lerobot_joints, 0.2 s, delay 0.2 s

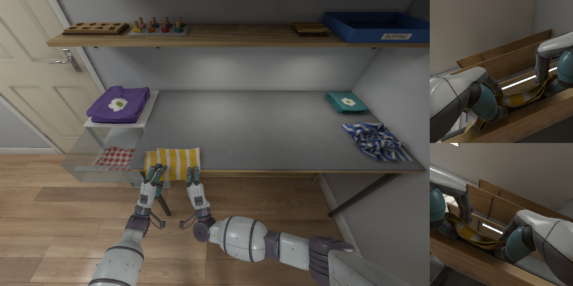R joints 40 19 -83 82 -105 -80 125, 585 108 811, 98 21 -7, 7 1 100, 0, tips 22 44 154, 30 64 155, 3 63 155. L joints 3 14 -2 88 -3 51 21, 587 240 812, 95 -30 -8, -8 1 -100, 16, tips 21 -40 153, 30 -76 155, 6 -76 155. Torso joints 521. Base. Head 0 49. Camera 163 0 1492, 66 0 -75, 0 -100 0
{"right_j1.pos": 40.2, "right_j2.pos": 19.0, "right_j3.pos": -83.5, "right_j4.pos": 81.6, "right_j5.pos": -104.6, "right_j6.pos": -79.6, "right_j7.pos": 125.2, "right_grip.pos": 0, "right_thumb_x.pos": 21.8, "right_thumb_y.pos": 43.7, "right_thumb_z.pos": 153.8, "right_index_x.pos": 29.9, "right_index_y.pos": 63.7, "right_index_z.pos": 155.2, "right_middle_x.pos": 2.6, "right_middle_y.pos": 62.9, "right_middle_z.pos": 155.5, "left_j1.pos": 2.7, "left_j2.pos": 14.1, "left_j3.pos": -1.5, "left_j4.pos": 87.9, "left_j5.pos": -3.4, "left_j6.pos": 51.4, "left_j7.pos": 20.7, "left_grip.pos": 13, "left_thumb_x.pos": 21.4, "left_thumb_y.pos": -39.9, "left_thumb_z.pos": 153.4, "left_index_x.pos": 29.9, "left_index_y.pos": -75.7, "left_index_z.pos": 154.7, "left_middle_x.pos": 5.8, "left_middle_y.pos": -76.1, "left_middle_z.pos": 154.7, "t1.pos": 521.2, "forward.pos": 0.0, "left.pos": 0.0, "turn_left.pos": 0.0, "pan.pos": 0.0, "tilt.pos": 48.7}

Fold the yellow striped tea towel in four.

{"right_j1.pos": 40.2, "right_j2.pos": 18.9, "right_j3.pos": -83.5, "right_j4.pos": 81.6, "right_j5.pos": -104.5, "right_j6.pos": -79.6, "right_j7.pos": 125.3, "right_grip.pos": 0, "right_thumb_x.pos": 26.6, "right_thumb_y.pos": 83.5, "right_thumb_z.pos": 135.7, "right_index_x.pos": 28.0, "right_index_y.pos": 35.4, "right_index_z.pos": 141.1, "right_middle_x.pos": 6.5, "right_middle_y.pos": 49.3, "right_middle_z.pos": 147.3, "left_j1.pos": 2.3, "left_j2.pos": 13.9, "left_j3.pos": 0.3, "left_j4.pos": 87.9, "left_j5.pos": -2.5, "left_j6.pos": 51.3, "left_j7.pos": 20.1, "left_grip.pos": 13, "left_thumb_x.pos": 21.7, "left_thumb_y.pos": -40.6, "left_thumb_z.pos": 153.5, "left_index_x.pos": 29.8, "left_index_y.pos": -76.0, "left_index_z.pos": 155.1, "left_middle_x.pos": 5.8, "left_middle_y.pos": -76.3, "left_middle_z.pos": 154.8, "t1.pos": 521.1, "forward.pos": 0.1, "left.pos": 0.0, "turn_left.pos": 0.0, "pan.pos": 0.0, "tilt.pos": 48.6}
